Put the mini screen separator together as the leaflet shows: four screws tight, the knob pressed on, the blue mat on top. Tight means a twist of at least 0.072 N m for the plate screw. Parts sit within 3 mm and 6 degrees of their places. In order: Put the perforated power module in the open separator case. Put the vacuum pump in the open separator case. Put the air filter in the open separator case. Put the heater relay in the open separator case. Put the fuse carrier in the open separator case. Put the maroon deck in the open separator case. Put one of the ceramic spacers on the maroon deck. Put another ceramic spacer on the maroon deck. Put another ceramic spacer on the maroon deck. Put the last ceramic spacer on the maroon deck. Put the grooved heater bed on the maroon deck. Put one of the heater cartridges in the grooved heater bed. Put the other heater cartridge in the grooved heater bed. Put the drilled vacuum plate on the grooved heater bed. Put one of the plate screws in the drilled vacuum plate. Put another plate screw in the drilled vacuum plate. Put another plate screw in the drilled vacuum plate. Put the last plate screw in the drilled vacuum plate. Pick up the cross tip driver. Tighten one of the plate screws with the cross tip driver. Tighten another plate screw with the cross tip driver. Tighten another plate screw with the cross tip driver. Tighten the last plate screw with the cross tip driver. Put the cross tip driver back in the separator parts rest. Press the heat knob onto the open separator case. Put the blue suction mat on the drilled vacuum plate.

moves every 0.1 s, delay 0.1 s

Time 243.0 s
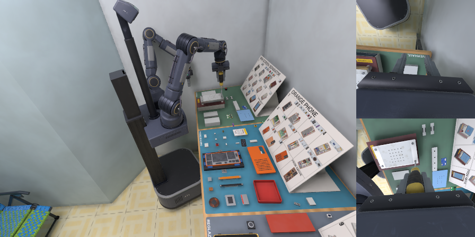C534 R551634537500600500599500485029e501550483 L495660601500600500505500600044e437549603

hold
R500498499
R499495499500497500500
R499495500500477500500e506502494
R499496500500455500500
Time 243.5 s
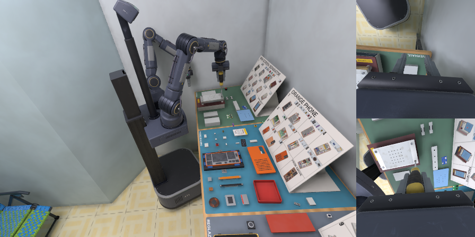C534 R551633537500600500599500488029e501551481 L495660601500600500505500600044e436549603

R500499499500444500500
R499499500500441500500
R498499500500440500500
R499499500500440501500
R499499499500440500500
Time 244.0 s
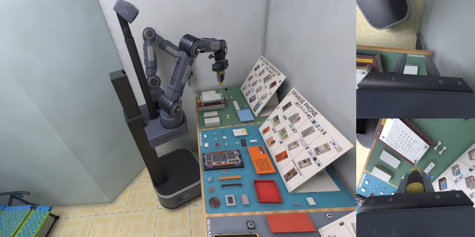C534 R551633538500600500563500578029e505552477 L495660601500600500505500600044e436549603

R499499499500440500500
R498499499500440500500
R499500499500440500500
R499500499500440500500
R499499499500439500500e511508492
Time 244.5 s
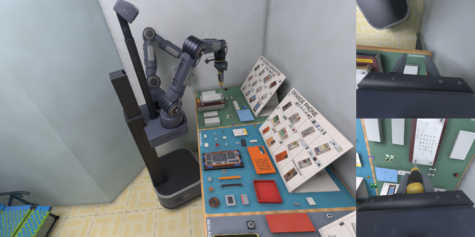C534 R551633537500600500462500593029e509555474 L495660601500600500505500600044e436549603

R498499499500440500500
R499500499500439500500
R499500499500440500500
R499499499500440500500
R499499499500440500500
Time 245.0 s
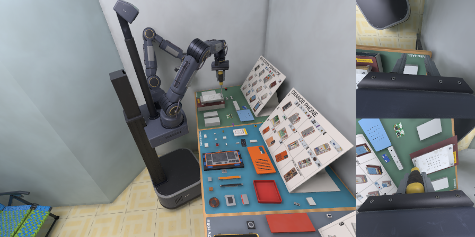C534 R551633537500600500401500512029e514558470 L495660601500600500505500600044e436549603

R499499499500439500500
R499499499500440500500e512510492
R500499499501440500500
R500500499500441500500
R500500499500444499500
